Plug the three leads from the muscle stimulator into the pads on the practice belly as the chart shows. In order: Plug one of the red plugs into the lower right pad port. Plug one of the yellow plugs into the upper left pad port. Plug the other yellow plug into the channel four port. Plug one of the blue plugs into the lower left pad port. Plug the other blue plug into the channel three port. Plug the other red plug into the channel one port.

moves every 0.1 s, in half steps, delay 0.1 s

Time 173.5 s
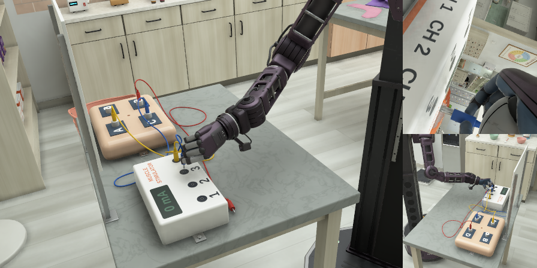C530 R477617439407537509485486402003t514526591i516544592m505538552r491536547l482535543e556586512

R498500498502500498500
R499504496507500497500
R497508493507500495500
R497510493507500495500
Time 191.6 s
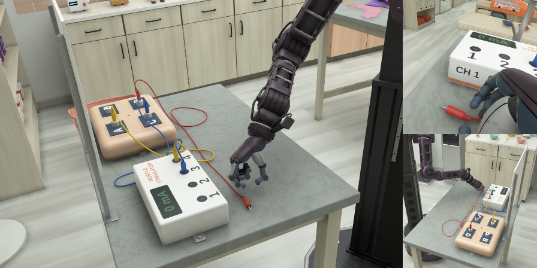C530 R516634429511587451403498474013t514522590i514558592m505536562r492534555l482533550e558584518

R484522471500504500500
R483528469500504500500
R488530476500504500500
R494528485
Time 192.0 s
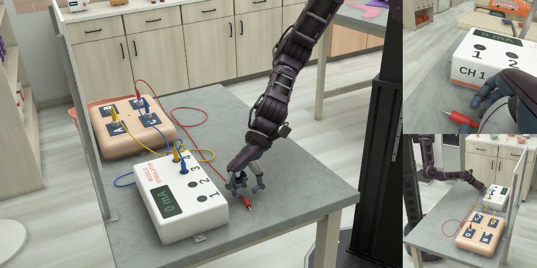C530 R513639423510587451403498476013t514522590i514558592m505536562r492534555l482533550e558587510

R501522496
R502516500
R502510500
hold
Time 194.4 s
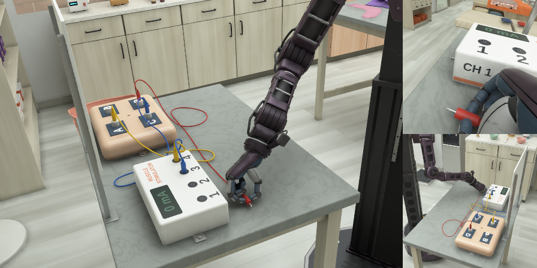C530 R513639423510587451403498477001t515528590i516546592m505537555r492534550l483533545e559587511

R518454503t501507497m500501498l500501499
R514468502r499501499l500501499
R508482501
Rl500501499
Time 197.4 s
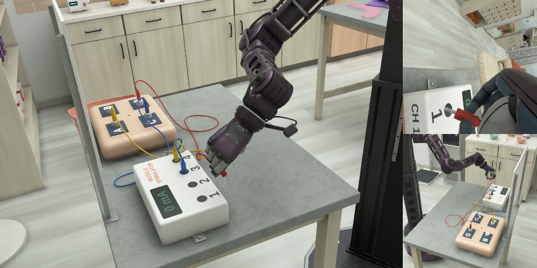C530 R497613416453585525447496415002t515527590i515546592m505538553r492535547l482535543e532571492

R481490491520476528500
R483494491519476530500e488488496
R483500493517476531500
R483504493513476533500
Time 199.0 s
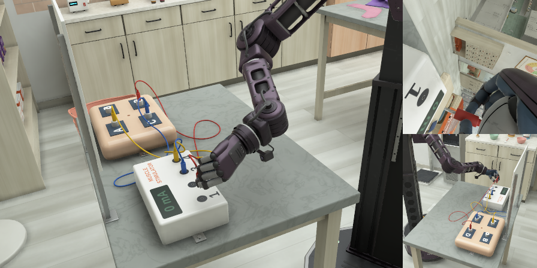C530 R486613412411543514485500401002t515527590i517546592m505538553r492536547l482535543e531570492

R502498500
hold
hold
R502498500
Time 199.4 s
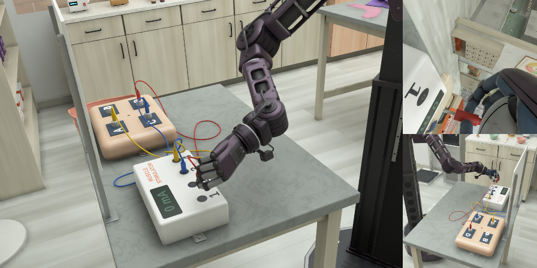C530 R486613412411543514485500401002t514527590i517546592m505538553r492536547l482535543e531570492

hold
hold
R502502500495500503500
R502508500489500504500
R504516501481500507500
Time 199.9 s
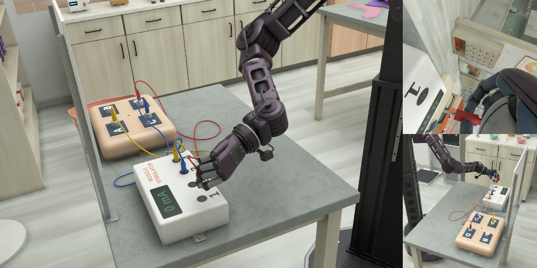C530 R486613412410542513485498401002t514527590i517546592m505538553r492536547l482535543e531571492

R504520503474500508500
R504522503479500507500
R502522500487500504500
R502520498
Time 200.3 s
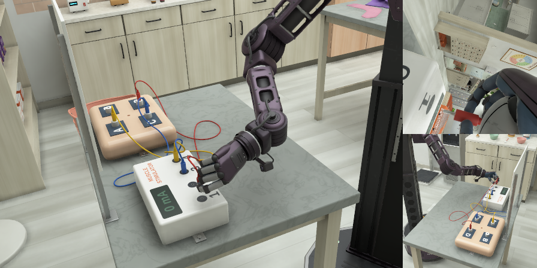C530 R486617413409540508485484402002t514527590i517546592m505538553r492536547l482535543e535574493

R502518500
R502514500
R502510500
R502506500
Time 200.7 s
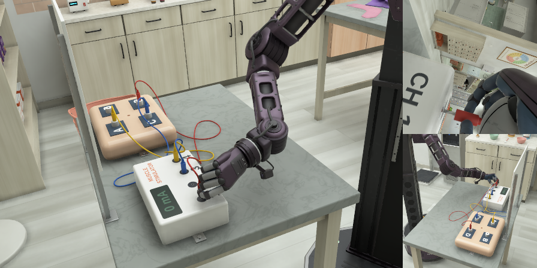C530 R486621412408539507485483403002t514527590i517546592m505538553r492536547l482535543e536575492

R502504500t502508497
Rt503509496i500491495
Rt503511495i500490494
Rt503513494i501488493
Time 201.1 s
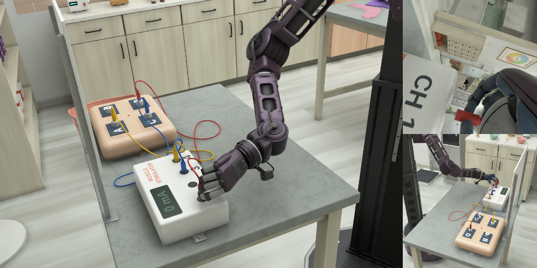C530 R487621412408539507485483403002t514527590i517546592m505538553r492536547l482535543e536576491

Rt503517491i501485489
R500504500501500496500t504520488i503482486
R500506500499500492500i504482487
R500510500t505520488
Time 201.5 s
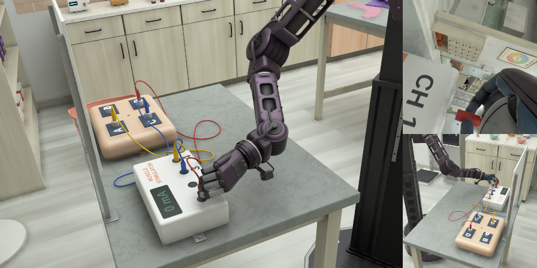C530 R486622413409541507485483403001t513528590i516546591m505538553r492536547l482535543e536575492

R502512502
R502514500
R502512500
R502512500
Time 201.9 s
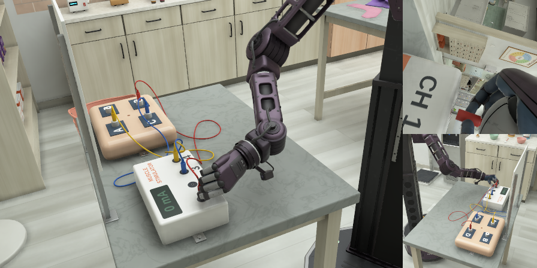C530 R486623413410542507484483403001t513528590i516546591m505538553r492536547l482535543e537576491

hold
hold
R500510500
hold
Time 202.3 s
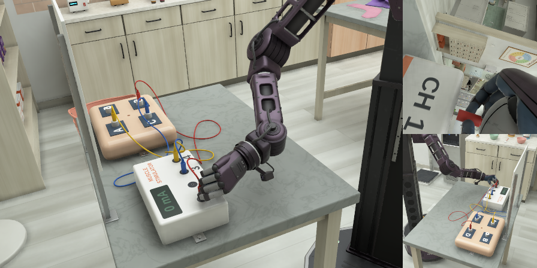C530 R486623413410542507484482403001t512528590i516546591m505538553r492536547l482535543e537576491

R502514500
R502516500
R502520502
R500520502
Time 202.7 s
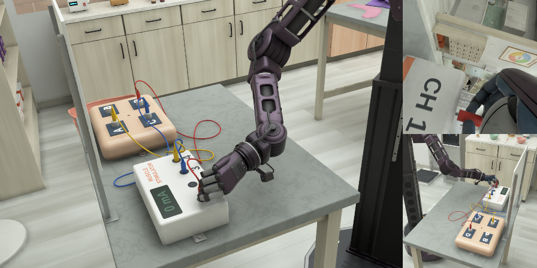C530 R487624413410543507484482403001t512528590i516546591m505538553r492536547l482535543e537576491

R500516502
R500512502
R500504500
R500496498
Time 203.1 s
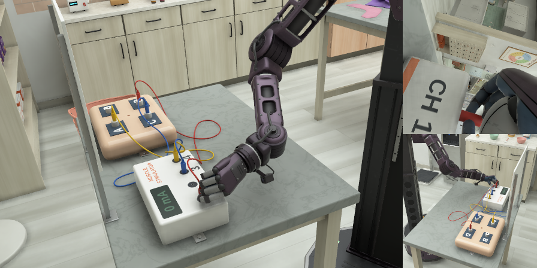C530 R487624413410543507484482403001t512528590i516546591m505538553r492536547l482535543e537576491

R500494498t507520488i504482488
R500496498502500500500
hold
hold
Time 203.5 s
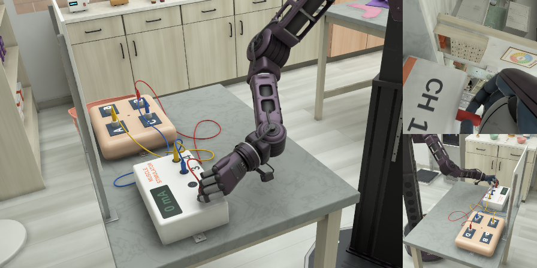C530 R486624413410543507484484403001t514528590i516546591m505538553r492536547l482535543e537576491

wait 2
R502502498
R502506498t504516491i503486492
Rt502506498i501495498e497496495
Rt501499500i500501500
R500504500t501497500i500503500
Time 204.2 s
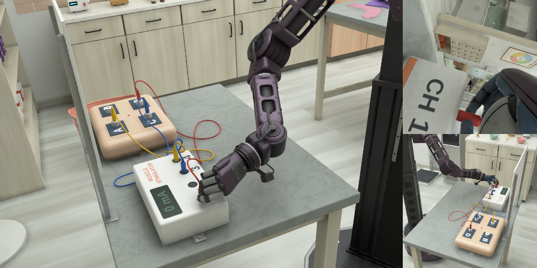C530 R487624412410542507484483403002t513527591i516546592m505538553r492536547l482535543e536575491

Rt501495500i500504499
Rt500491500i498511499m500499504r500500501l500500502
Rt500494500m500499506r500498505l500499502
Rt500499500i499506500m500499506r500499504l500498505
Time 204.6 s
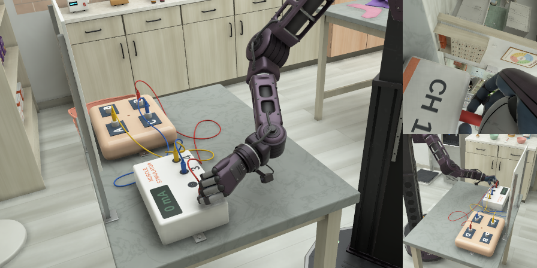C530 R486625413410543507484484403013t514520591i515554591m505537555r492536548l482535544e536575491

Rm500500505l500499503
R506496499t500502500i500499500r500499503
R512494498l501500501
R521488497t500501500m500500502r500499503
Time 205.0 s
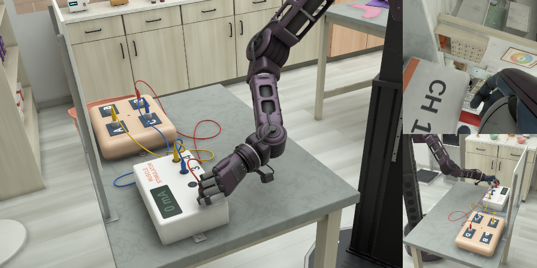C530 R487624412410543507484484403014t514521591i514557591m505536561r492534553l482533547e537576491

R531480499l500500501
R539468498l500500501
R545458497l500500501
R547446496r500500501l500500501
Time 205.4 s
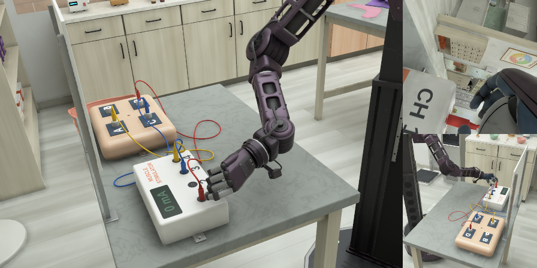C530 R493620412410543507484484403013t514521591i514557591m505536563r492533555l482533548e536575493

R549434496l500500501
R551428496
R558424495
R564426494e521518506
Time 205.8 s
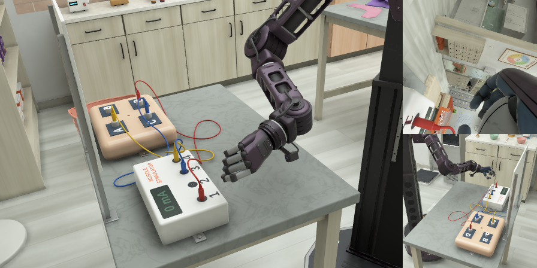C530 R502607411410543507484484403013t514522591i514557591m505536563r492533556l482533550e536574496

R566428495e542536503
R561436496e553544499
R553442497e550540492
R541458497e542532491
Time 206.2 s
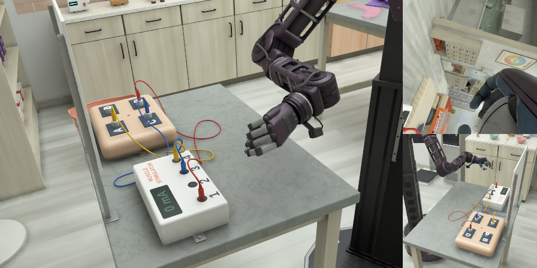C530 R514594410410543507485484403013t514522591i514557591m505536563r492533556l482533550e544581495

R527472496e530520493
R512488498
hold
hold
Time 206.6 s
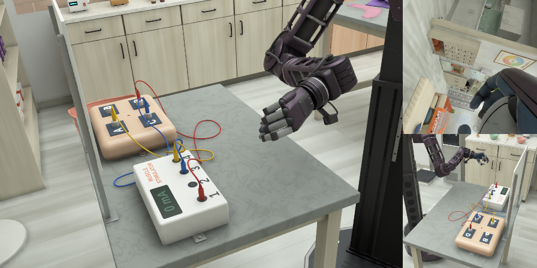C530 R519589410410543507484484403013t514522591i514557591m505536563r492533556l482533550e548584494

R502500498
hold
hold
R503500496
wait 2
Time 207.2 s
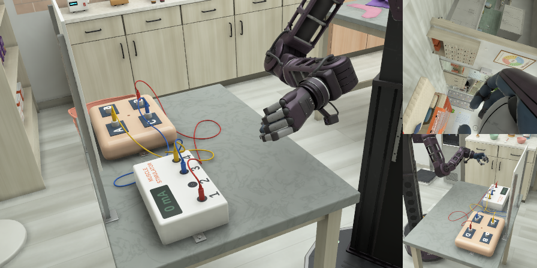C530 R519589410410543507484484403013t514522591i514557591m505536563r492533556l482533550e548584494

hold
hold
hold
hold
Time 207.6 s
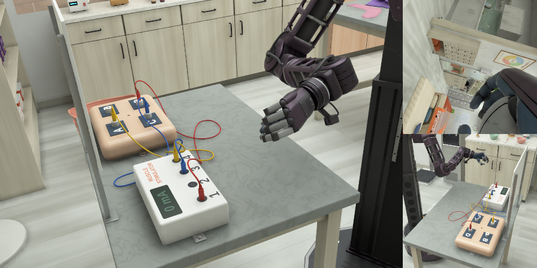C530 R519589410410543507484484403013t514522591i514557591m505536563r492533556l482533550e548584494

hold
hold
hold
hold
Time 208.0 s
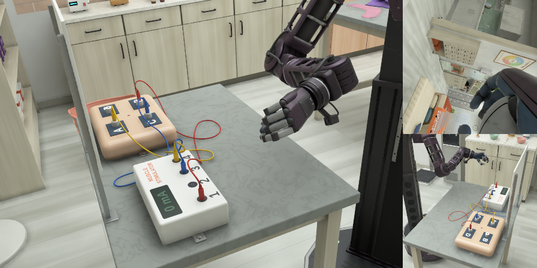C530 R519589410410543507484484403013t514522591i514557591m505536563r492533556l482533550e548584494

done
